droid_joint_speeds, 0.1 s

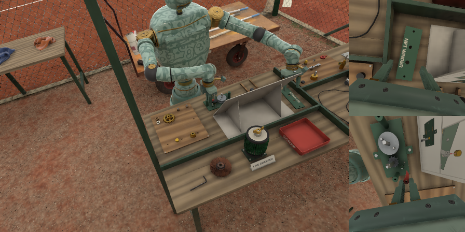R joints 94 17 -94 89 -126 103 -50, 492 -42 85, 0 0 -100, 100 1 0, 13. L joints 65 46 -45 62 -145 93 -33, 626 439 52, 30 -6 -95, -18 -98 0, 71. Torso joints 320. Base. Camera 1354 -483 1025, -66 16 -73, 39 91 -15

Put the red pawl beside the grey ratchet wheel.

[-0.05, -0.16, -0.11, -0.08, 0.03, -0.16, -0.46, 0.94, 0.00, 0.00, 0.00, 0.00, 0.00, 0.00, 0.00, 0.35, 0.000, 0.000, 0.000, 0.00]
